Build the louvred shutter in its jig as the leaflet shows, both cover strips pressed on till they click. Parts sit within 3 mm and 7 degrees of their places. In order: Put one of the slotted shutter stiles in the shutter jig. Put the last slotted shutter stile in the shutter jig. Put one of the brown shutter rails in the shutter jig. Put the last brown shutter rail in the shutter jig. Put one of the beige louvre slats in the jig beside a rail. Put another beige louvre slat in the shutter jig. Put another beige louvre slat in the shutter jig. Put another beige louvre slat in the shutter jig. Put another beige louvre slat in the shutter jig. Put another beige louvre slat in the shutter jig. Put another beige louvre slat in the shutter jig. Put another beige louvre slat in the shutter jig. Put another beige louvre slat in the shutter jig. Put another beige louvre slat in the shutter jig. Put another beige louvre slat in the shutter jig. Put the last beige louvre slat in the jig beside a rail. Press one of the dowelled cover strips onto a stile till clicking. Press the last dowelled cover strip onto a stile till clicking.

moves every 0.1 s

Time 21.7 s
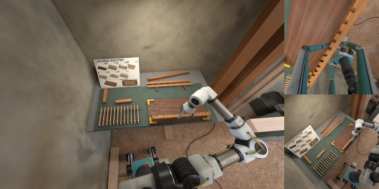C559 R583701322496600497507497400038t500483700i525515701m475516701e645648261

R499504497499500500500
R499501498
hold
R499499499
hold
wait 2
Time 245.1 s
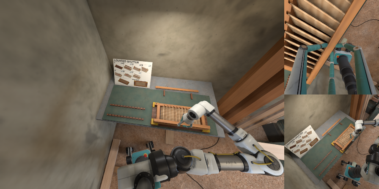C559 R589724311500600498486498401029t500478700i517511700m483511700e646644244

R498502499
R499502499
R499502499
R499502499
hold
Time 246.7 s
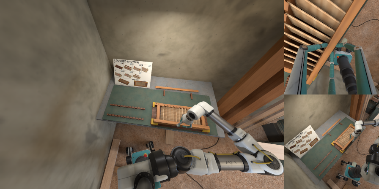C559 R589726311500600499486499401031t500478700i518512699m482512700e646644244

R499499499500500500500t500514497i498488498m500488499
hold
hold
R499499500
hold
Rt500503499i499499500m501499500
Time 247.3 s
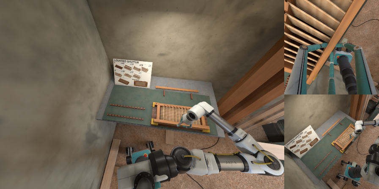C559 R589726311500600499486499401031t500477701i518511700m482511700e646644244

Rt500501500i500499500
R499499500t500499500i501500500m499500500
R499497499t500499500
R499495500t500498500i502500500m497500500
R499487500t500498500i503500500m497500500
R500478504t500495500i505501500m494501500
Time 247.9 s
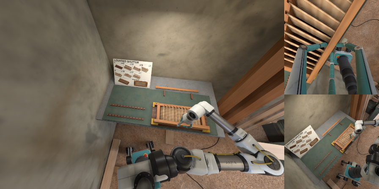C559 R589724311500600499486499401037t500474701i521513700m479514700e646644244

R502477522t500492499i511504499m490504499
R505482544i508504499m492504499
R507490566t500497499i504502500m496502500
R508495579
R509497584
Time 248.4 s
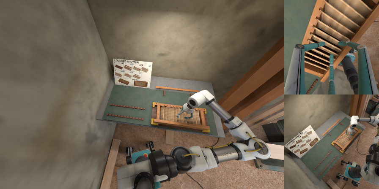C559 R592718333500600498486498401053t500467700i529516700m471516700e645647259

R509498585501499499500m501500500
R509498585
R509498585
R509498585e472512564
R509498586
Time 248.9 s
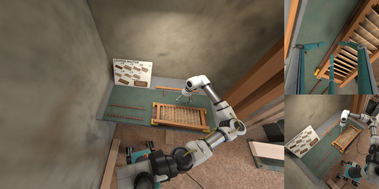C559 R596718368499600498487498401053t500467700i528516700m472517700e637655287

R509498586502500499500
R509498586
R509501584
R509506581
R508520566
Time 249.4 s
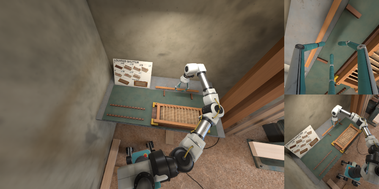C559 R600720403499600498487498401053t500467700i528516700m472517700e618656313

R506537547
R504542526
R503538511
R502525503
R501514499
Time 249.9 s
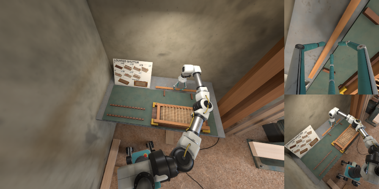C559 R602734412500600499487499401053t500467700i528516700m472517700e607661323

R500506499
R499502498
R499500499
hold
hold
hold
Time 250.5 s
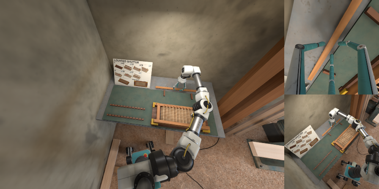C559 R602736413500600499487499401053t500467700i528516700m472517700e607662323

R499504498501499500500
R499509497
R500513497
R500512498
hold
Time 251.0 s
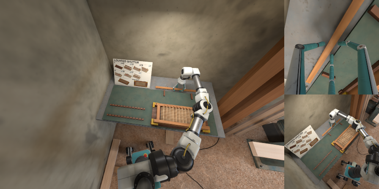C559 R602740412500600500487500401053t500467700i528516700m472517700e608663322

R499503498
hold
hold
hold
Rt500513500i489494500m511493500
hold
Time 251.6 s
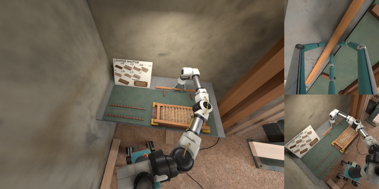C559 R602741412500600500487500401048t500470700i526515700m474515700e608664322

hold
Rt500507499i495496499m505497499
Rt500510498i494494499m506495498
Rt500513497i493492498m507493497
Rt500515496i492490498m508491497
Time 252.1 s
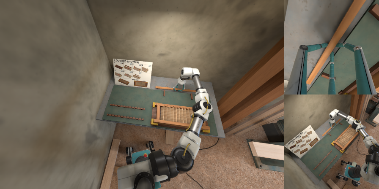C559 R602741412500600500487500401031t500478700i518512700m482512700e608664322

Rt500517495i491489497m508489496
Rt500519494i491487496m509488496
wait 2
R499489499
R499478499
R499464499
R499453497
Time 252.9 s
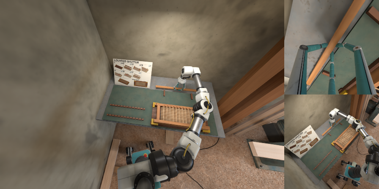C559 R602736412500600500487500401029t500478700i517512700m483512700e608662322

R498447495
R498445490
R496452473
R494463454
R493476436499501500500
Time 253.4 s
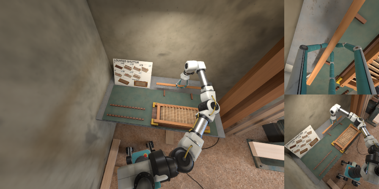C559 R602716406500600501487501401029t500478700i517512700m483512700e615655317

R492486426
R491493421
R490495419498501501500
R490495418
R490496420498501501500
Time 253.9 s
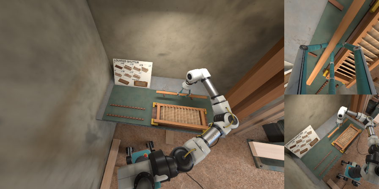C559 R598713375501600501486501401029t500478700i517512700m483512700e633655294

R491502427
R492508438
R494514458
R496517475
R497514489
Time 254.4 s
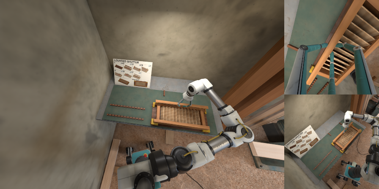C559 R595716353500600500486500401029t500478700i517512700m483512700e641652278

R498509495
R499504498
hold
R499500499
hold
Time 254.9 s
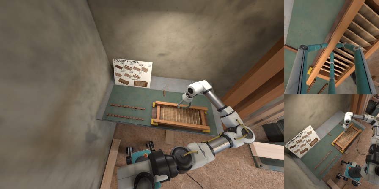C559 R595719352500600499486499401029t500478700i517512700m483512700e641652277

hold
hold
R499500499499500500500
R499502499498500499500
R499503499497500499500
R500505499
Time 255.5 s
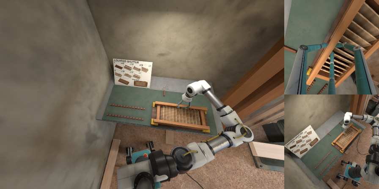C559 R595720352500600497486497401029t500478700i517512700m483512700e641653278

R500505499
R500505499
R499504499
R499503499
R499502499
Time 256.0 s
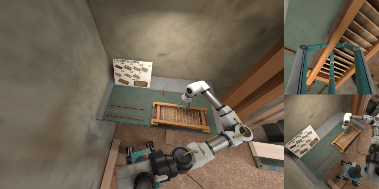C559 R595723352501600496486496401029t500478700i517512700m483512700e641653279

R499502499
R499502499
hold
hold
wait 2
R499500499500500499500
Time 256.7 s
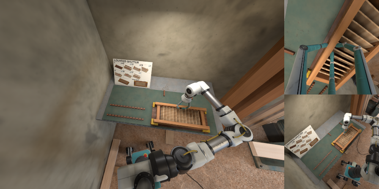C559 R595724352501600496485496401029t500478700i517512700m483512699e641653279

R499502499
R499504499
R499505498
R499505498
R499505498
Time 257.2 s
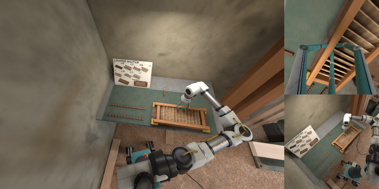C559 R595726352501600496485496401029t500478700i517512700m483512699e640654279

R499505498t500502500i500498499m500498500
Rt500504499i500496498m499496500
Rt500506499i500495498m499494500
Rt500510498i499493498m498493500
Rt500513497i499492499m498491500
Rt500515496i498491500m499490500
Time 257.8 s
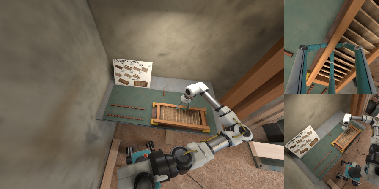C559 R595727352501600496485496401030t500477700i517511699m482511700e641654279

Rt500508498i499496500m499495500
R499500499t500499500i500500499m500500499
R499499499i501501499m499501499
R499497499t500498500i502501500m498501500
R499491499t500498500i503501500m497501500
R499481499t500497500i503501500m497501500
R499467499t500495500i507503501m494503500
R499450499t500496499i506502501m495502500
